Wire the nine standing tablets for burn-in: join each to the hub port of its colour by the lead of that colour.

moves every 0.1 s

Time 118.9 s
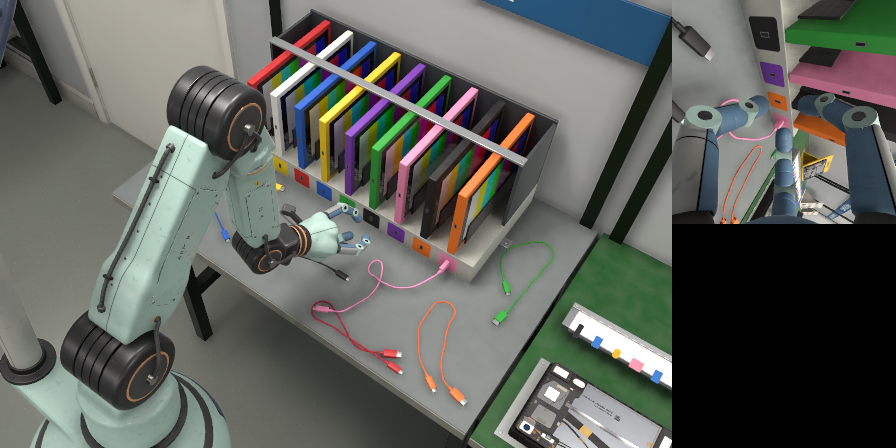C552 R510773458568552551564423493032t500476646i521512646m479512647e463654418

R495504494485489500500
R495504494486489500500
R495503494486488500500
R495504494486488500500
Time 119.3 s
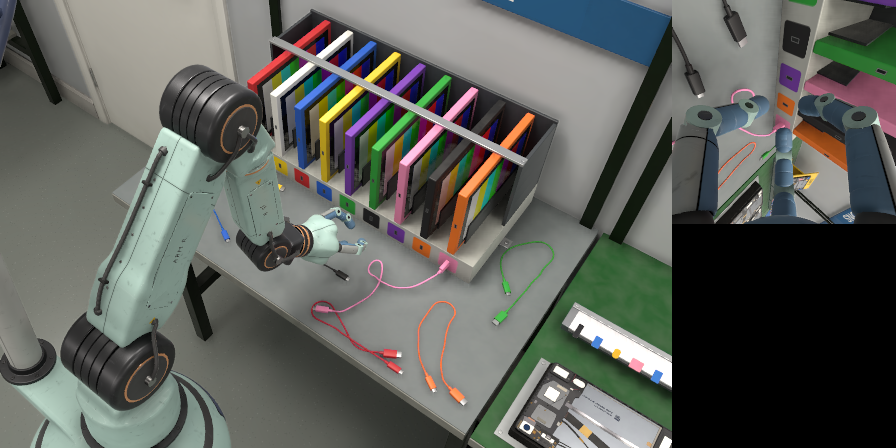C552 R508775455560563550562425520032t500476646i521512646m479512647e462650413

R495504493486488500500
R494504493486487500500
R494503493486487500500
R495504493487487500500
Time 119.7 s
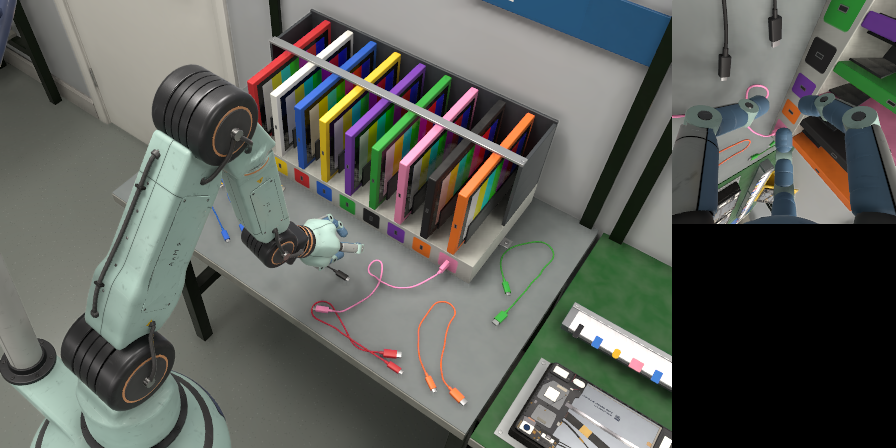C552 R505777452551573547555431547032t500476646i521512646m479512647e461647409

R495504493487487500500
R495503493487487500500
R495503492487487500500
R496503492487487500500
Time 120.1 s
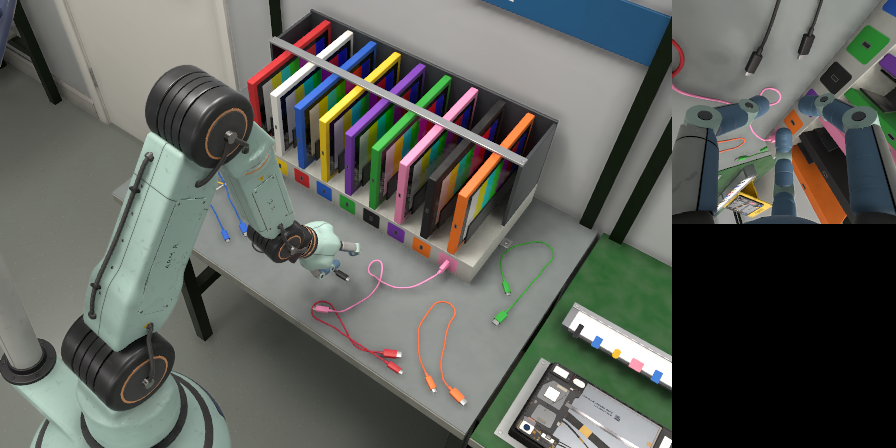C552 R502779449542581541544442569032t500476646i521512646m479512647e460644406

R496504492487487501500
R495504492488486501500
R495503491488486501500
R496503491488486502500
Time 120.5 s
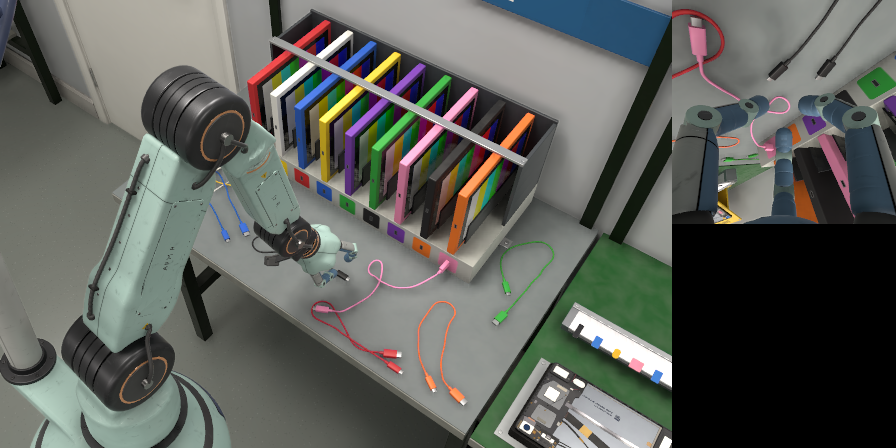C552 R500781445533588533527457586032t500476646i521512646m479512647e460643404

R496503491488486502500
R496503491488486502500
R496503491489486503500
R497503490489485503500
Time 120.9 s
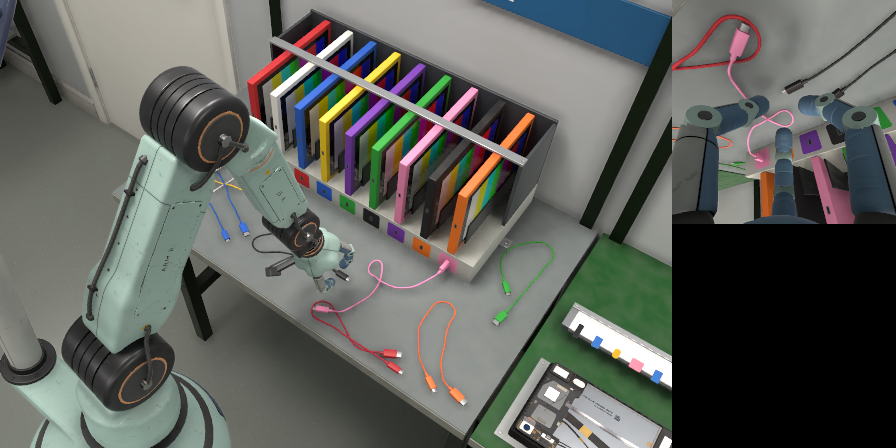C552 R498782441524594523509474596032t500476646i521512646m479512647e460643403

R497503490490485503500
R496502491490485504500
R496502490491485505500
R496502490491485506500
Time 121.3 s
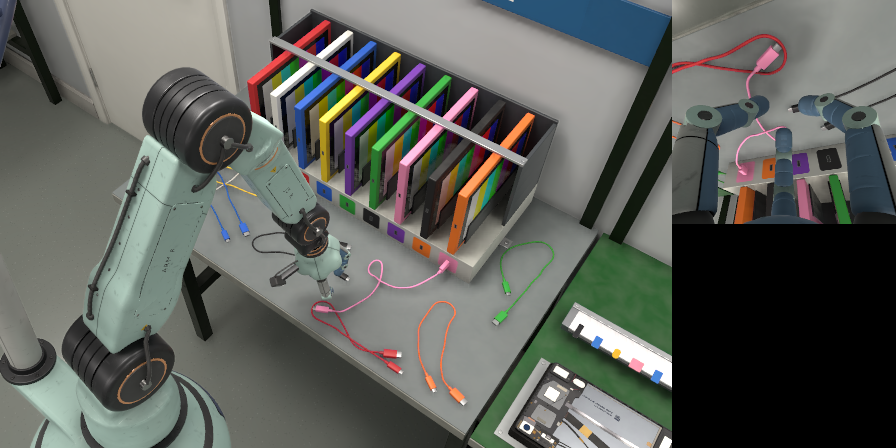C552 R496783436514598514487488598032t500476646i521512646m479512647e461643402

R496503490491485506500
R496503490492484505500
R496502490493484505500
R497502492494488505500
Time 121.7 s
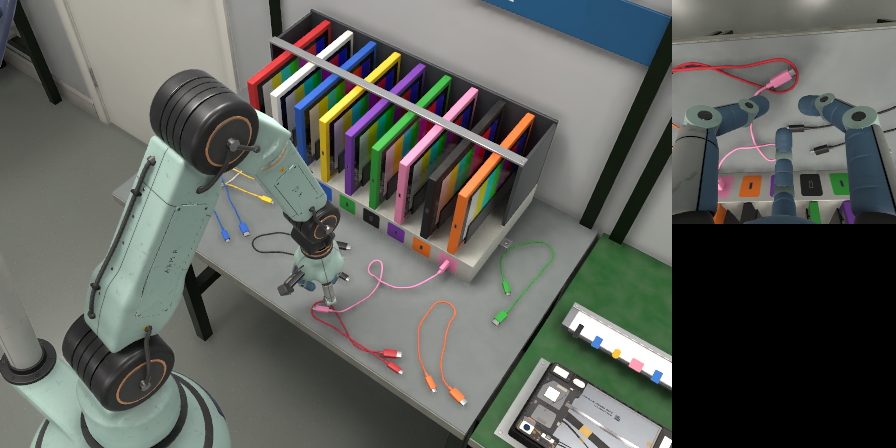C552 R494784431504600504465498594032t500476646i521512646m479512647e463644403

R499503495496492504500
R500512497498496502500
R500521499
R500520500
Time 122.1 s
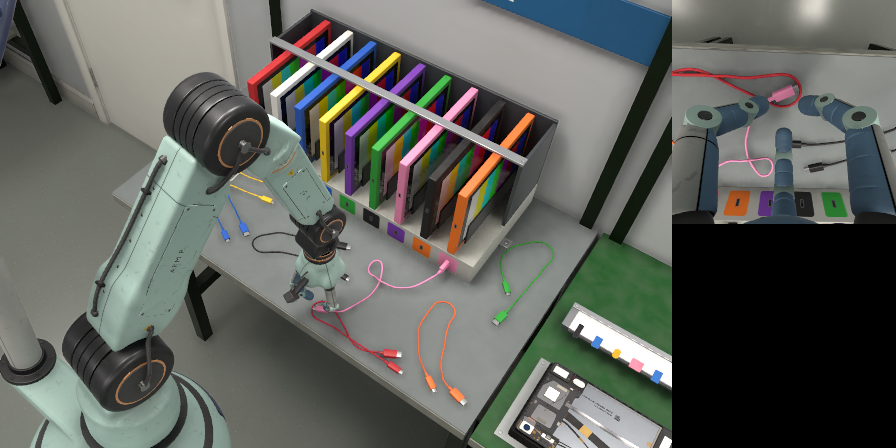C552 R493789430500600500458500591032t500476646i521512646m479512647e467648406

R500514501
R500507500
hold
hold
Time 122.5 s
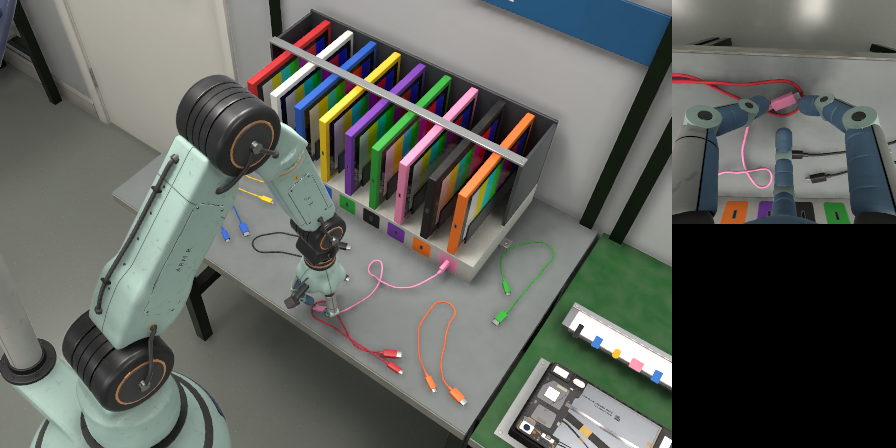C552 R494793430500600500458500591032t500476646i521512646m479512647e469650408

hold
R499501500500502500500t500497500i503502500m497502500
R499503499500506500500
R499505498500508500500
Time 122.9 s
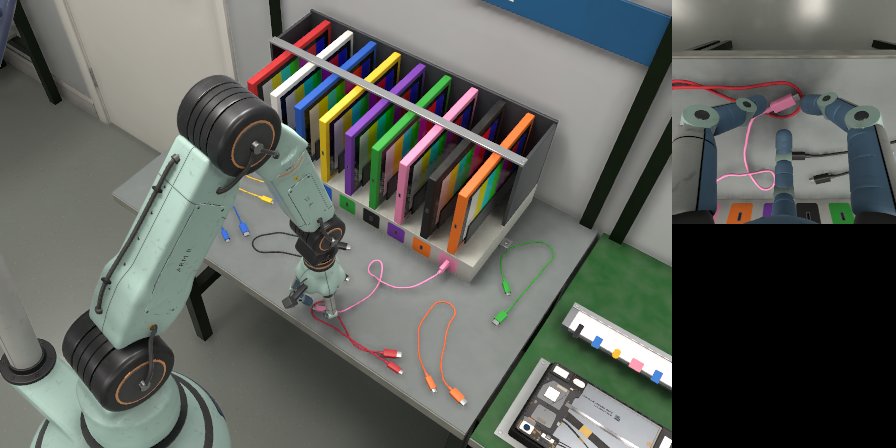C552 R493794429500600500463500593037t500473646i523513646m477513647e469650408

R499505498500506500500
R500505499
R500506500
R500506500
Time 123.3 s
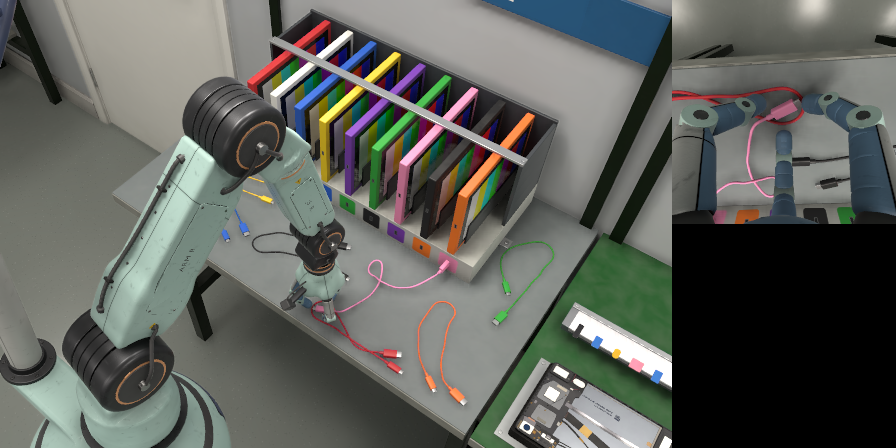C552 R493796429500600500467500594039t500473646i524514647m476514647e470652409

R500505500
R500503500
R500502500
R500502500
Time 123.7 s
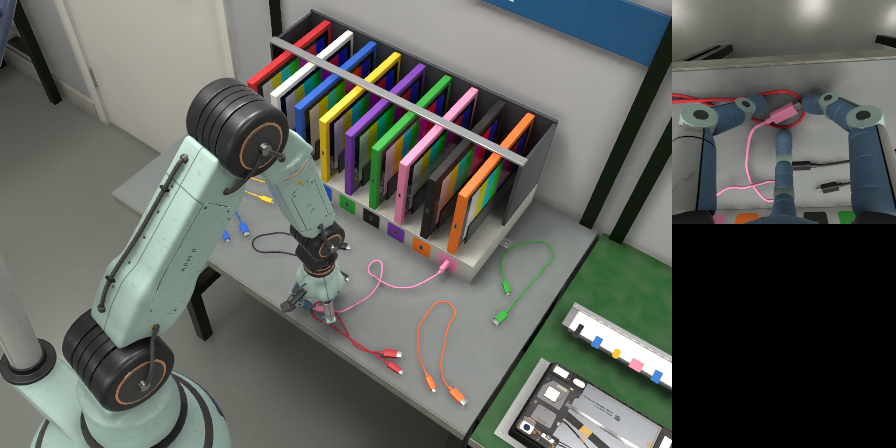C552 R493798429500600500467500594039t500473646i524514647m476514647e471653410

R500503500
R500503500
R500500500
hold
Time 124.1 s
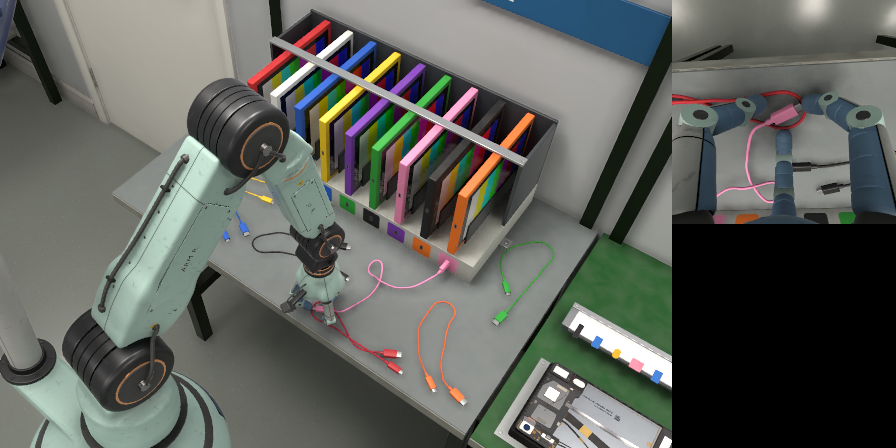C552 R493798429500600500467500594039t500473646i524514647m476514647e471653410

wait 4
Rt500503501i497498500m503498500
Rt500504500i496497500m504497500
Rt500505500m504497500
Rt500506500i496498500m505498500
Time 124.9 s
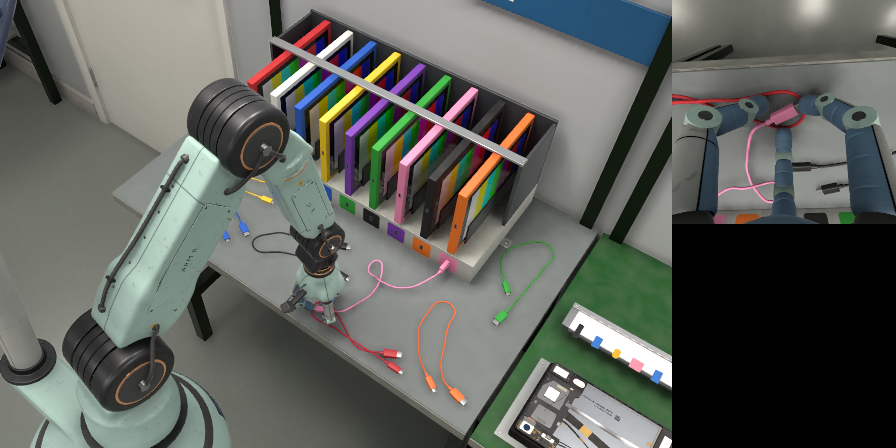C552 R493798429500600500467500594032t500476647i521512647m479512647e471653410

Rt500505500i495498500m505498500
Rt500505500i495498500m505498500
Rt500505500i495497500m506497500
Rt500505500i494497500m502499499
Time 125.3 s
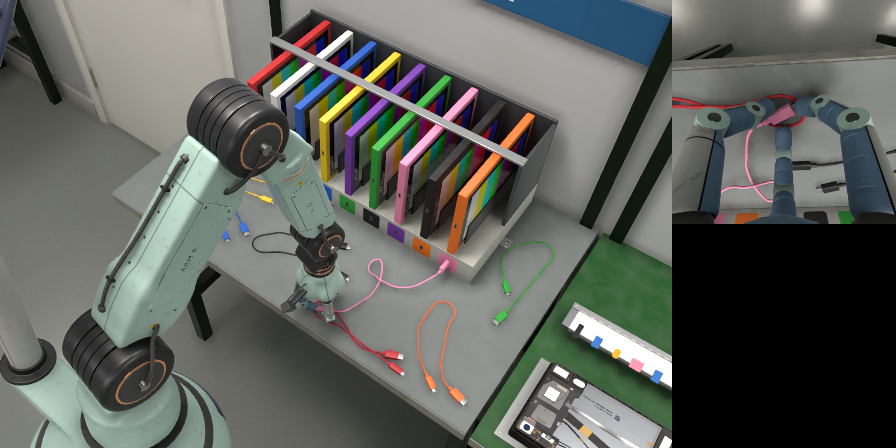C552 R493798429500600501467500594024t500482647i518510647m480511648e471653410

Rt500505500i494497499
Rt500505500i494497499
Rt500505500i493497499
Rt500505500i494497499
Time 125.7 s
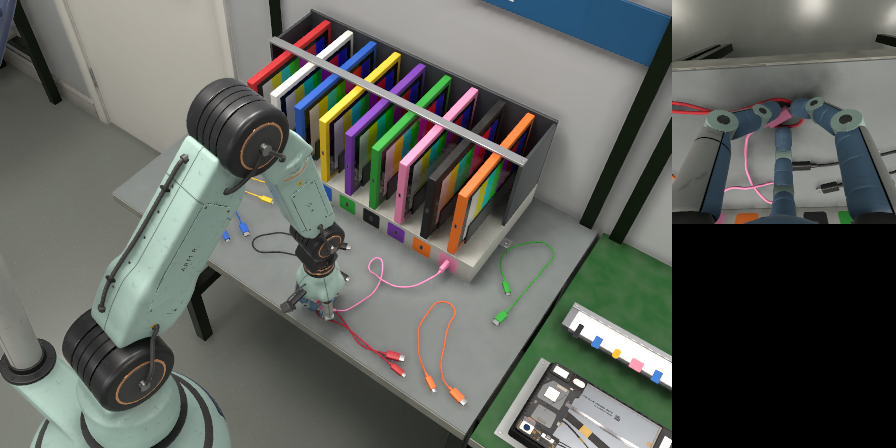C552 R493798429500600500467500594018t500488647i514508648m479511647e471653410

R500501500t500504498i493496496m507497497
Rt500506497i490494495m511494496
Ri490494495m511495496
Rt500506497i489494494m511495496
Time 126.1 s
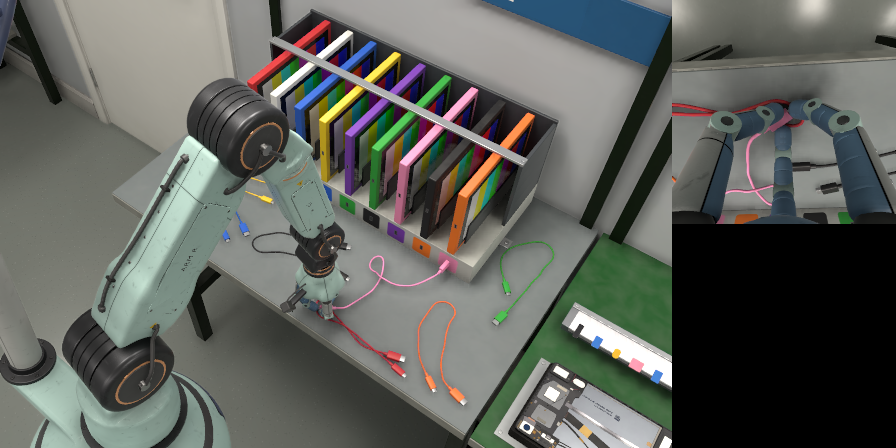C552 R493798429500600500467500594013t500491646i512507647m482509647e471653410

Rt500507497i488493494m511494495
Ri487493493m512494495
Rt500508496i486492492m513493494
Rt500509495i485492491m514493493
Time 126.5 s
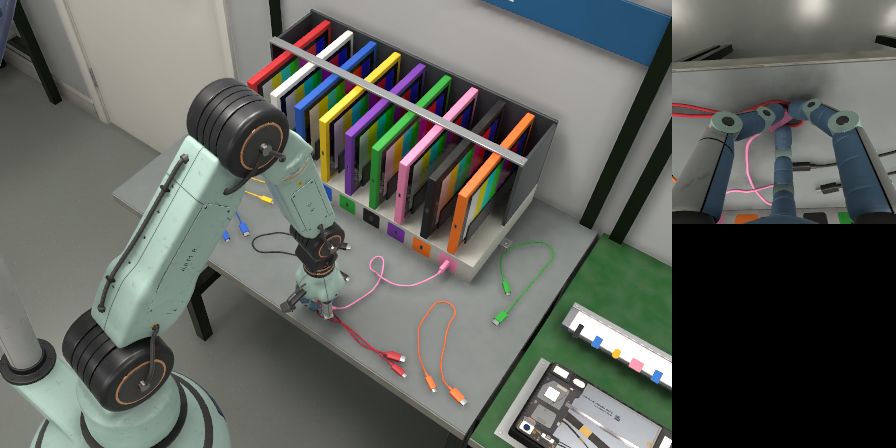C552 R493798429500600500467500594012t500492646i512507647m482509647e471653410

Ri485491491m515492493
Rt500510495i484490490m516492492
Rt500510494i483490489m517491491
hold
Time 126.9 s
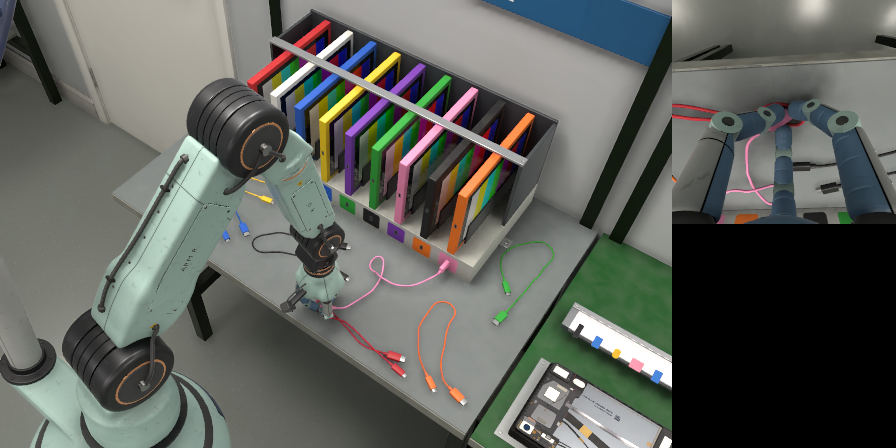C552 R493798429500600500467500594010t500492645i511506647m483509646e471653410

hold
hold
R500496500
R500490500
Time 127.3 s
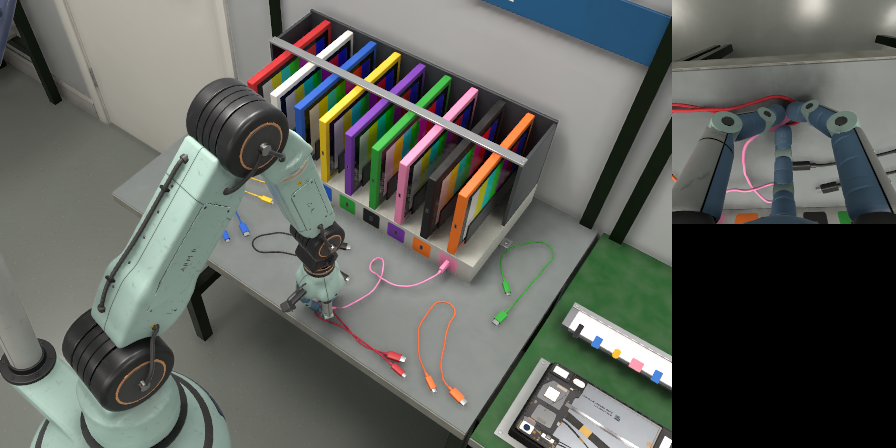C552 R493797429500600500466500594006t500494644i508505646m485508645e471653409

R500484500
R500481500t500506497i490493493m511494494
R500487500t500504499i493494496m508496496
hold
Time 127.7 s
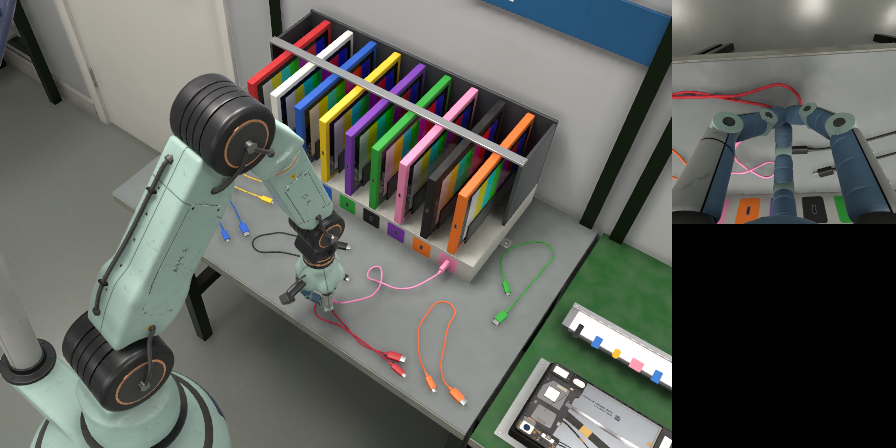C552 R493791429500600500467500594002t500495644i506505645m487507645e467648406

R500500500
Rt500504498i492494495
hold
R501499500500503500500
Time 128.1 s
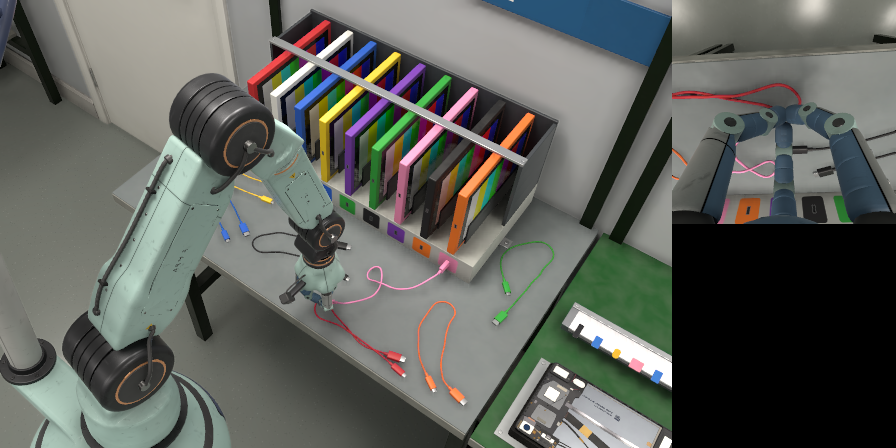C552 R493791429500600500467500594003t500495644i506505645m487508645e467648406

R502498500500505500500
R503497500500509500500
R504496500500512500500
R506495500500515500500
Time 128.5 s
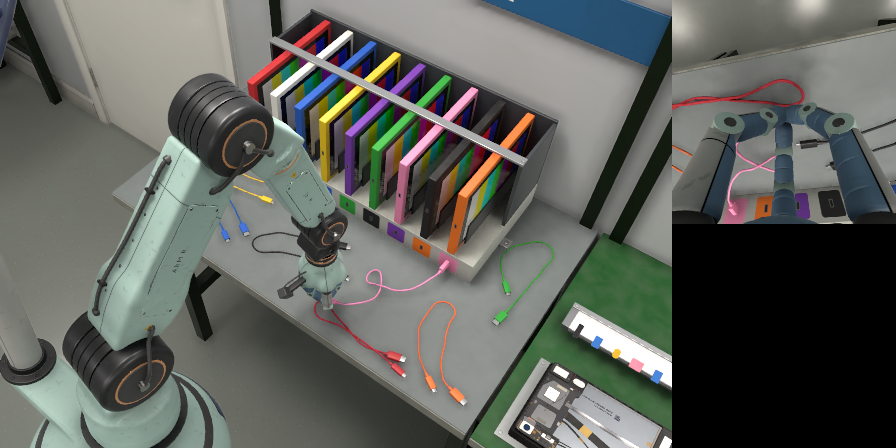C552 R495789429500600500482500598003t500495644i506505645m487508645e467648405

R506495500500516500500
R506495500500517500500
R506495500500517500500
R506496499500516500500
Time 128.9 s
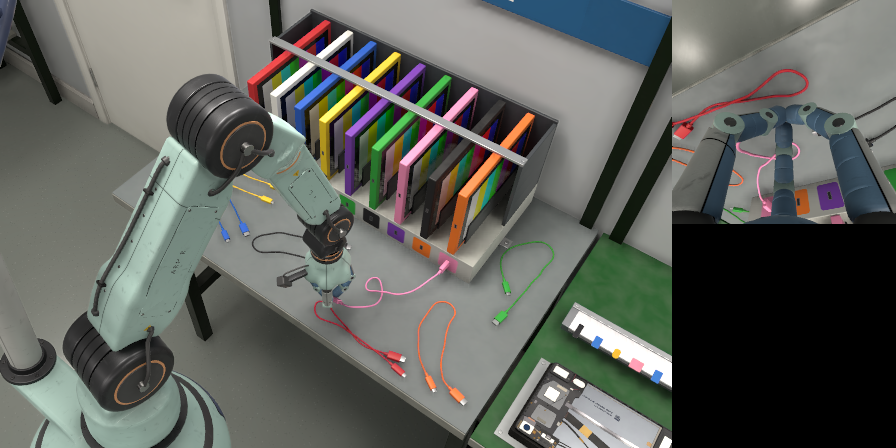C552 R497787429500600500507500600003t500495644i506505645m487508645e467647404

R506496499500516500500
R506496500500517500500
R506496501500517500500
R506496500500516500500
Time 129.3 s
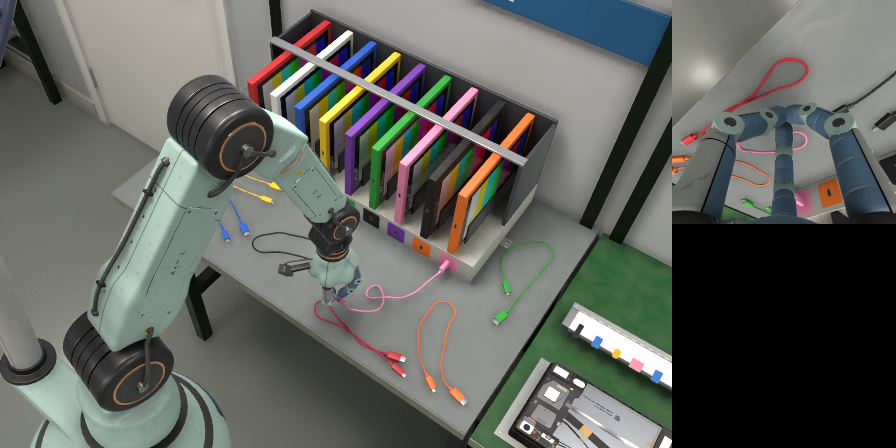C552 R500785429500600500532500595003t500495644i506505645m487508645e467646403

R505497500501517500500
R505497500501517500500
R505498500500516500500
R506498500500517500500
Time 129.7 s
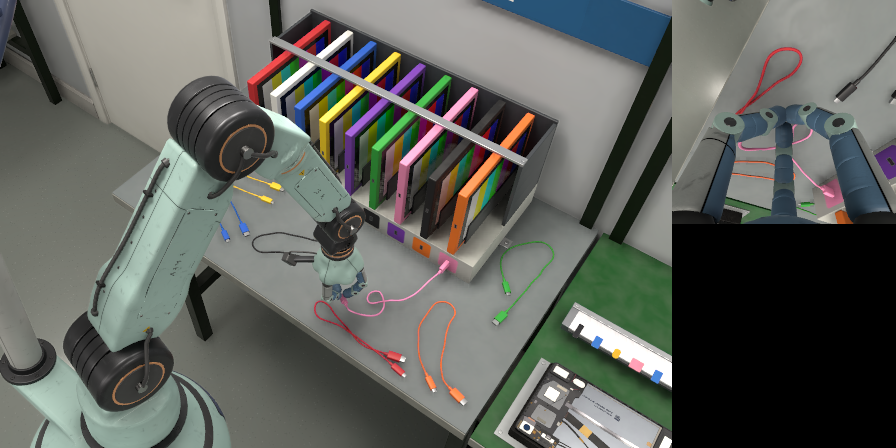C552 R502784429500600500554500584003t500495644i506505645m487508645e467646402

R506498500500517500500
R505498500500516500500
R504499500500516500500
R504499500500515500500
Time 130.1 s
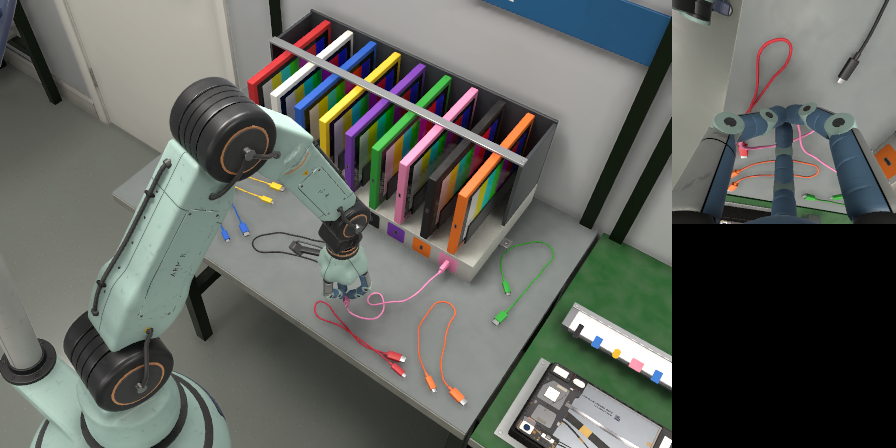C552 R504783429500600500574500568003t500495644i506505645m487508645e468646402

R504499500500514500500
R503499500500510500500
R502499500500507500500
hold
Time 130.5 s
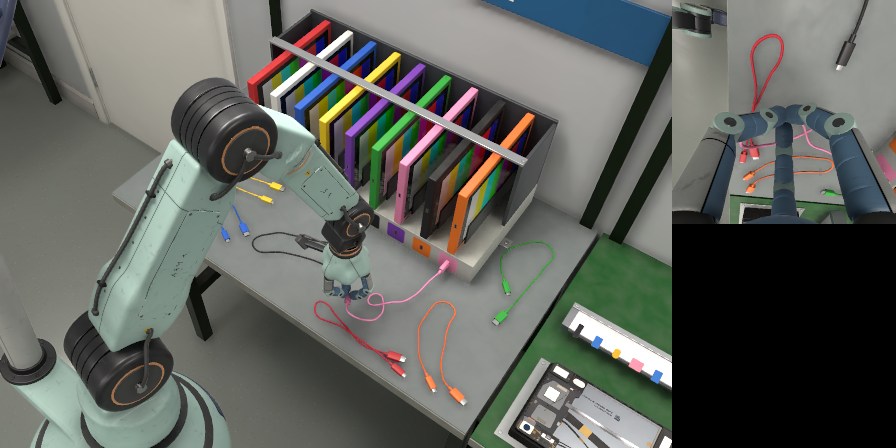C552 R505783429500600500582500557003t500495644i506505645m487508645e468647402

hold
R500499500500503500500
R500497500500506500500
R500495500500509500500
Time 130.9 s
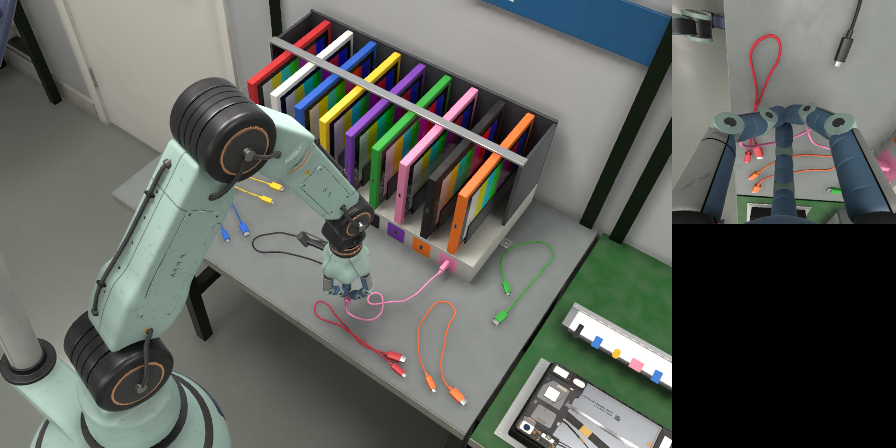C552 R506782429500600500586500552003t500495644i506505645m487508645e468646402

R500493499500511500500
R499492499500514500500
R499492500500516500500
R499492500500517500500
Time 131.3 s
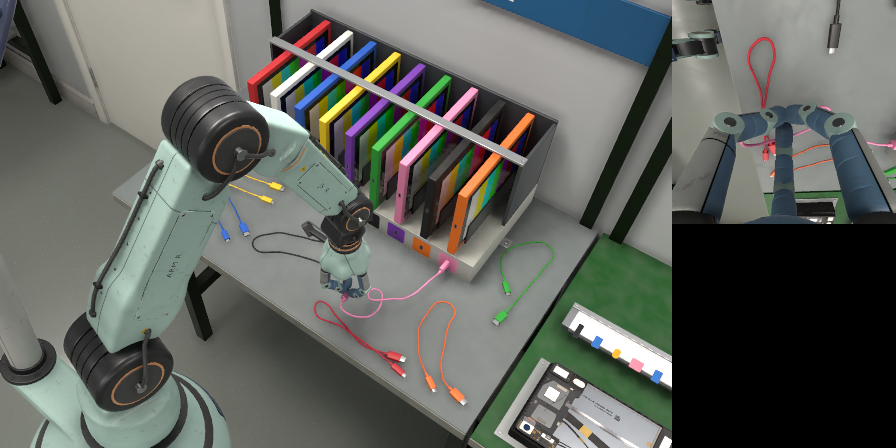C552 R505779429500600500595500532003t500495644i506505645m487508645e466644400

R500492500500517500500
R500491500500516500500
R500491500500516500500
R500492500501517500500
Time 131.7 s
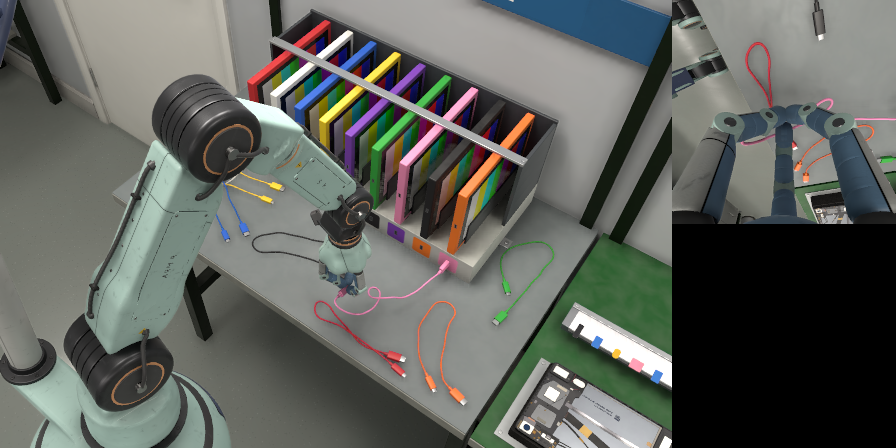C552 R505775429501600500600499507003t500495644i506505645m487508645e464643398

R500492500501517500500
R500492500500517501500
R501492500500517501500
R501492500500517500500
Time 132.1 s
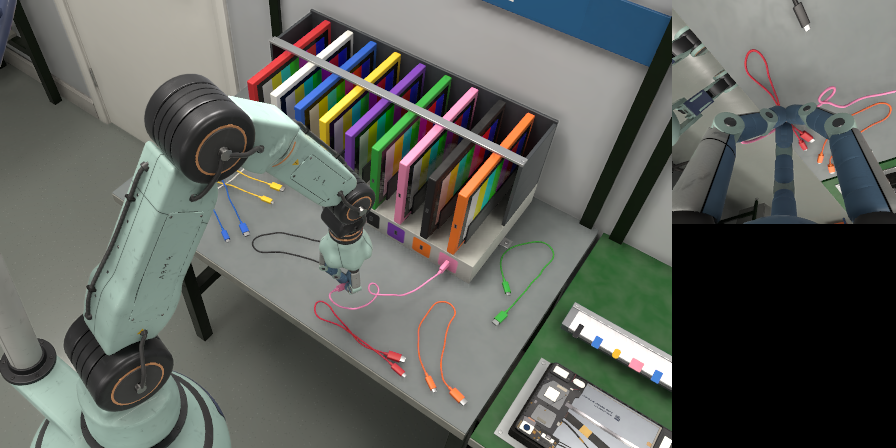C552 R505772429500600500598500481003t500495644i506505645m487508645e462641397

R501492500500517500500
R501493500500516500500
R502494500500516500500
R502493500500517500500
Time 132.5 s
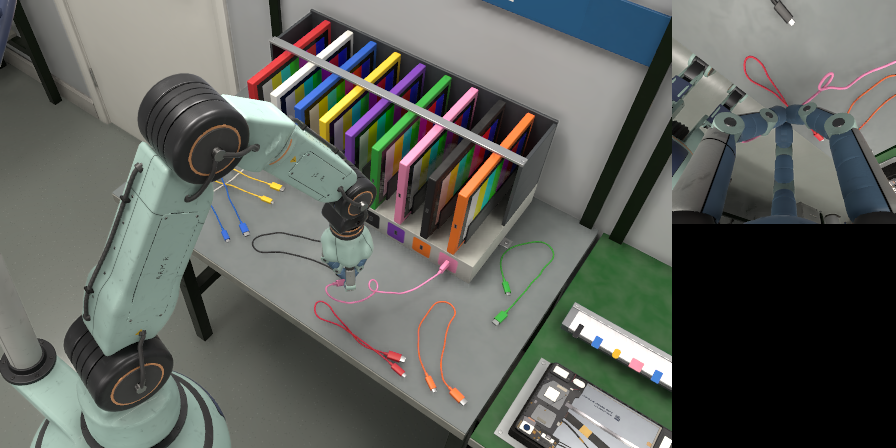C552 R506769429500600500591500458003t500495644i506505645m487508645e461640396

R502493500500517500500
R503494500500516500500
R503494500500517500500
R503495500500517500500
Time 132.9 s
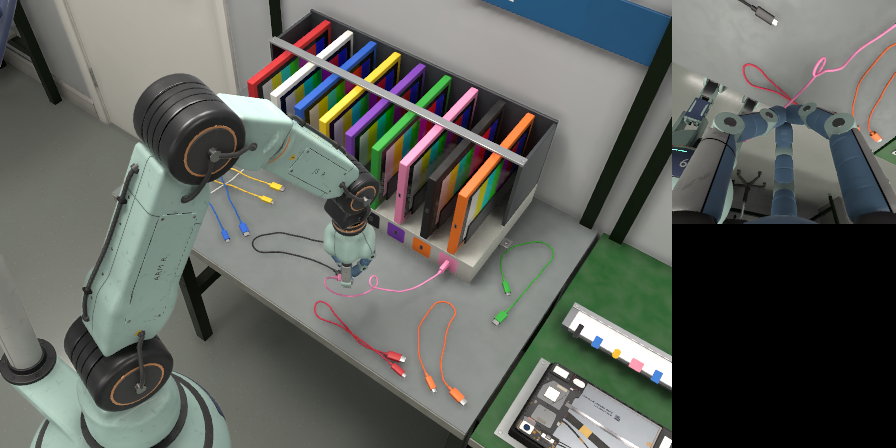C552 R507766429500600500577500436003t500495644i506505645m487508645e460639395

R503495500500517500500
R503496500500517500500
R504496500500516500500
R504496500500516500500
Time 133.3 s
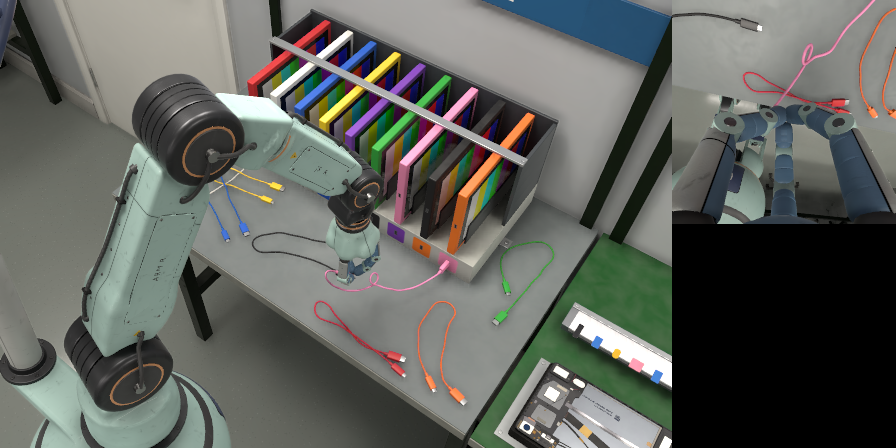C552 R509764429500600500559499419003t500495644i506505645m487508645e460639394

R504496499500516500500
R504497499500517500500
R504498499500517500500
R504499499500517500500
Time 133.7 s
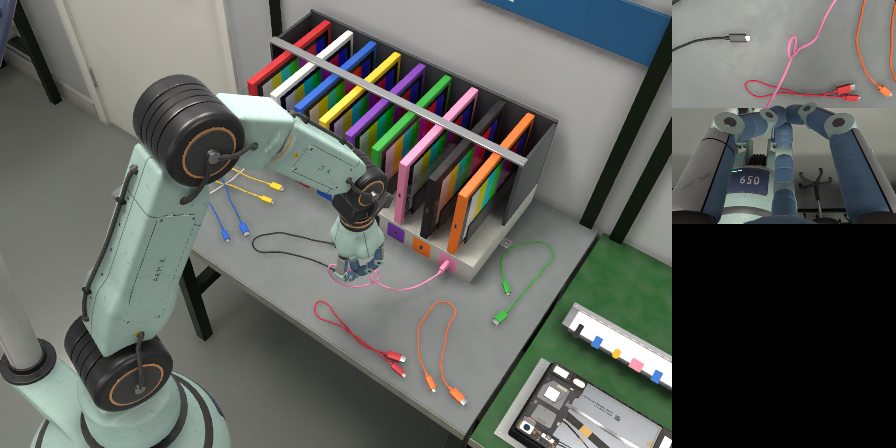C552 R510763429500600499536499407003t500495644i506505645m487508645e460639394

R504499499501517500500
R504499499501516500500
R505499499500516500500
R505500500500517500500
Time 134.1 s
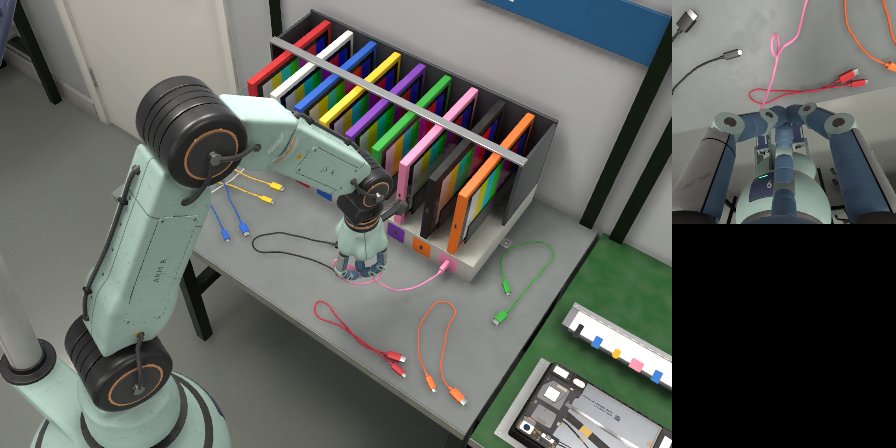C552 R513762428500600500512500401003t500495644i506505645m487508645e461639393

R504501500500517500500
R504501499500516500500
R504500499500516500500
R504500499500515500500
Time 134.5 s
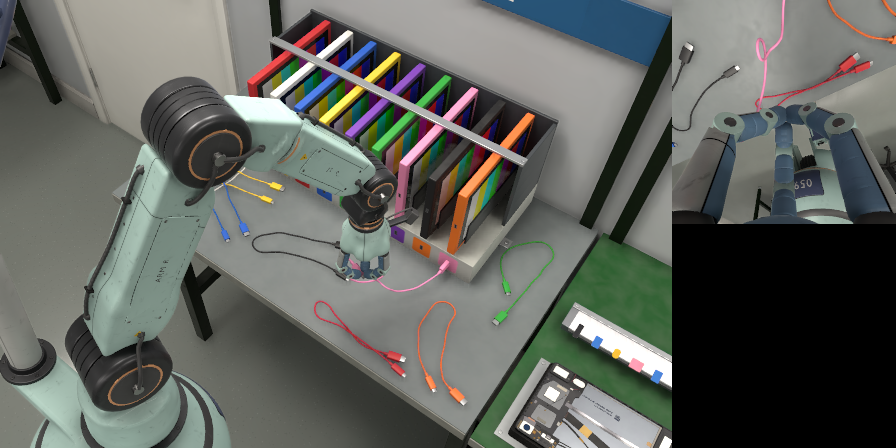C552 R514763428500600500487500401003t500495644i506505645m487508645e462640394

R504500499500513500500
R504500499500510500500
R502501499500507500500
R501501500
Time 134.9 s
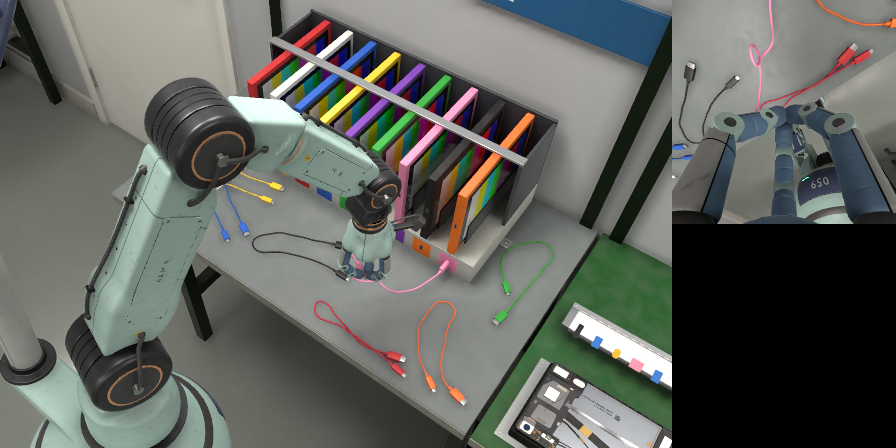C552 R515763428500600500473500404003t500495644i506505645m487508645e463640394

R500500500
hold
hold
R502503499500498500500
R504507498500495500500
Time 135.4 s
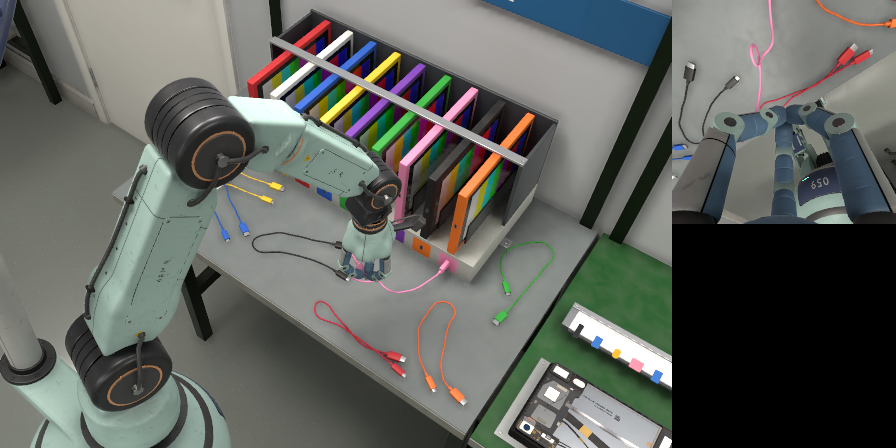C552 R516763427500600500474500403003t500495644i506505645m487508645e463640394

R506511497500491500500
R508514496500487500500
R509517495500484500500
R510519494500483500500
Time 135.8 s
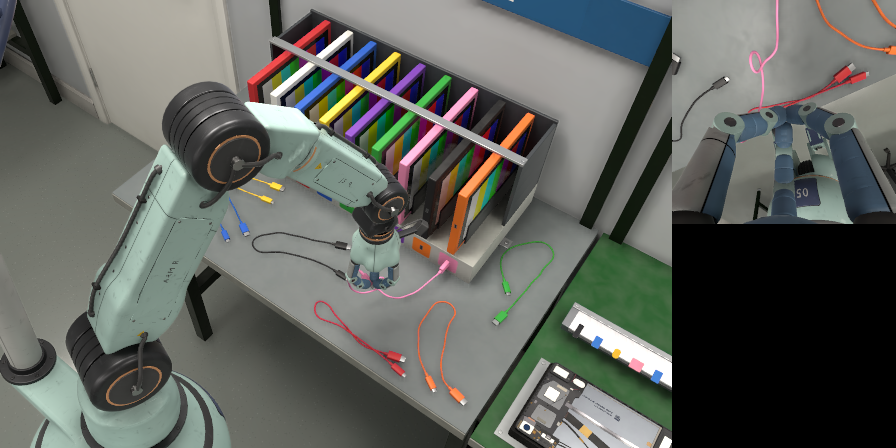C552 R519769426500600500492500400003t500495644i506505645m487508645e468643396

R511520494500482500500
R511521495500482499500
R511522495500481499500
R511522495500481500500
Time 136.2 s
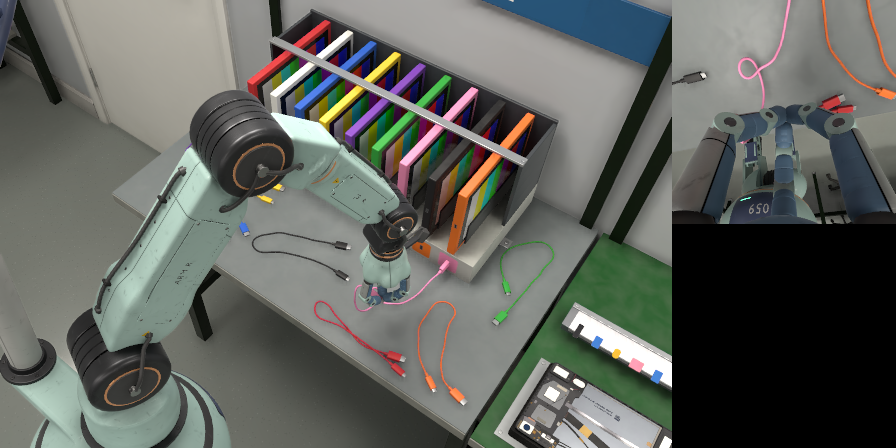C552 R524778424500600500520500402003t500495644i506505645m487508645e475649398

R511524495500481500500
R510525495500482499500
R509526495500484499500
R507525495500487500500
